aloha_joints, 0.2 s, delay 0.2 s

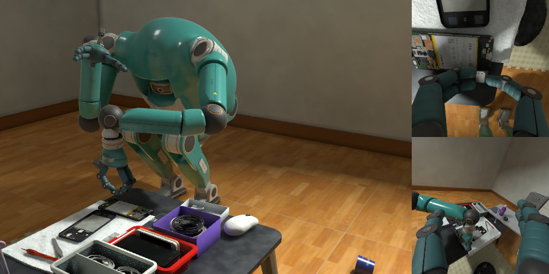R joints 85 6 -11 142 24 -90 76, 537 72 410, 61 78 -12, 77 -55 34, 126, tips 0 -75 146, 12 74 147, -12 74 147. L joints 91 54 -41 93 -118 98 -37, 623 193 37, 0 1 -100, 5 -100 -1, 15, tips 0 17 129, 12 -14 130, -12 -15 130. Torso joints 6. Camera 1520 1090 610, -80 -52 -30, -54 84 1
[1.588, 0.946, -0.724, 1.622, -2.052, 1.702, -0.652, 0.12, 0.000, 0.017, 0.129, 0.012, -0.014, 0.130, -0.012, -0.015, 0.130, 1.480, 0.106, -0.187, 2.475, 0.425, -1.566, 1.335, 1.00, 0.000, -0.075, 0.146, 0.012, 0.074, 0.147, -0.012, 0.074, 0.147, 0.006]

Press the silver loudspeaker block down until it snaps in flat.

[1.597, 0.921, -0.737, 1.576, -2.073, 1.684, -0.648, 0.00, 0.000, 0.015, 0.128, 0.012, -0.012, 0.129, -0.012, -0.013, 0.129, 1.480, 0.106, -0.186, 2.475, 0.426, -1.566, 1.335, 1.00, 0.000, -0.075, 0.146, 0.012, 0.074, 0.147, -0.012, 0.074, 0.147, 0.006]
